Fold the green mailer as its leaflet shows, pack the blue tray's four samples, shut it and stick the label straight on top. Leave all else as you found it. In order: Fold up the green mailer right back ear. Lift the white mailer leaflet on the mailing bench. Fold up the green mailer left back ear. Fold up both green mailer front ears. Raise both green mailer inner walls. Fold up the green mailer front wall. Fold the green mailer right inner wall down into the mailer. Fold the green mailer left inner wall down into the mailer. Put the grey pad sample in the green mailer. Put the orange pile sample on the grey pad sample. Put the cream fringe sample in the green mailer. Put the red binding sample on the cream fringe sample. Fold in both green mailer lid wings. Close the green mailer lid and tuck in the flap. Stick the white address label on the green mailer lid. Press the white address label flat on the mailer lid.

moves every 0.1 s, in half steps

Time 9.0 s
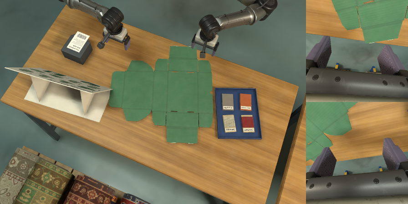C567 R458810458500600500410500543094e396773510 L562820455500600500410500543094e630791495

hold
R500496500 L500496500
R500488500e500488500 L500488500e500488500
R500476500e500476500 L500476500e500476500
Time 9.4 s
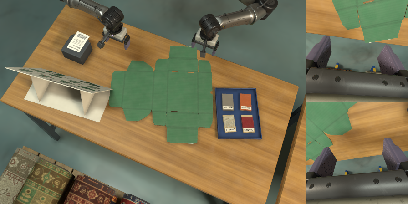C567 R458808458500600500410500543094e396772510 L562818455500600500410500543094e630791495

R500466500e500464500 L500466500e500464500
R500456500e500460500 L500456500e500458500
R500446500e501452498 L500446500e501450498
R501450498e501454498 L500450500e501452498
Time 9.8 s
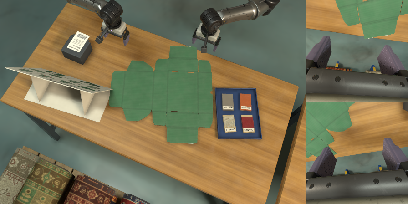C567 R458798458500600500410500543094e396764510 L562808455500600500410500543094e631782495

R501460498e500460500 L500460500e500460500
R500460500e500460500 L500460500e500460500
R499458502e500458500 L500458500e500460500
R500460500e500460500 L500460500e500460500
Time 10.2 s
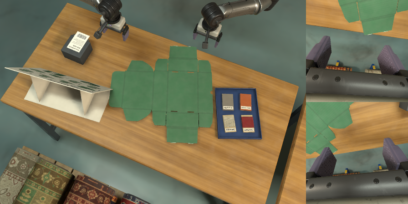C567 R458789458500600500410500543094e396755510 L562800455500600500410500543094e631773495

R500464500e500462500 L500462500e500462500
R500464500e500462500 L500464500e500462500
R500462500e500462500 L500464500e500462500
R500462500e500462500 L500462500e500464500
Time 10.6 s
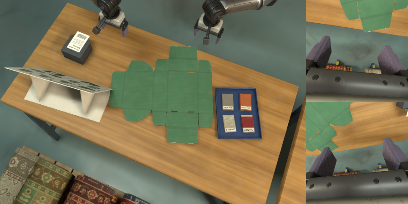C567 R458782458500600500410500543094e396747510 L562792455500600500410500543094e631765495

R500464500e500464500 L500462500e500464500
R500464500e500464500 L500464500e500464500
R500464500e500464500 L500466500e500464500
R500466500e500466500 L500468500e500466500
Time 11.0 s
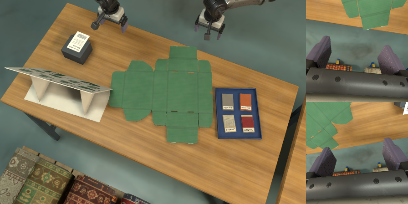C567 R458774458500600500410500543094e396740510 L562785455500600500410500543094e631758495

R500466500e500466500 L500466500e500466500
R500466500e500466500 L500466500e500466500
R500466500e500466500 L500464500e500466500
R500466500e500466500 L500464500e500466500
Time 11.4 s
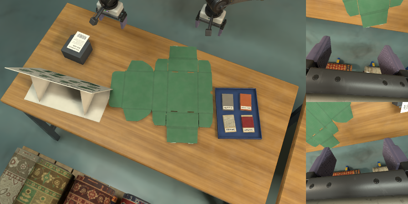C567 R458767458500600500410500543094e396732510 L562778455500600500410500543094e631751495

R500466500e500466500 L500466500e500466500
R500472500e500468500 L500472500e499470502
R500482500e500476500 L500482500e498476504
hold
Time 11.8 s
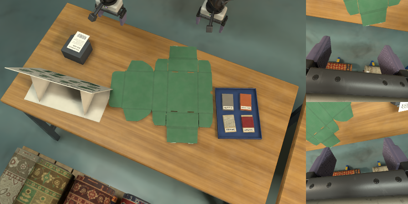C567 R458762458500600500410500543094e396726510 L562772455500600500410500543094e630744495

hold
hold
hold
hold
